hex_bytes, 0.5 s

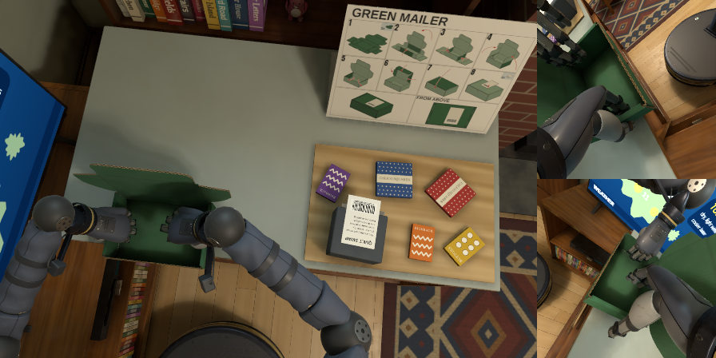R -166 953 94, 9 100 -2, -98 9 16, 96, tips 15 -8 124, 21 102 125, 4 103 126, -12 101 122, -28 100 104. L -373 1023 112, -30 95 4, -95 -30 8, 5, tips 16 -40 123, 21 -59 124, 4 -60 124, -12 -60 120, -28 -60 109. Base. Camera 1214, 0 97 24, 100 0 0

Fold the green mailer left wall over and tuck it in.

7404166807D482CBB30008008008008008008008008008007FF82A7FA7FC8167F070C79A7DB8077DA853FFF800800800800800800800800800800800800800800800800800800
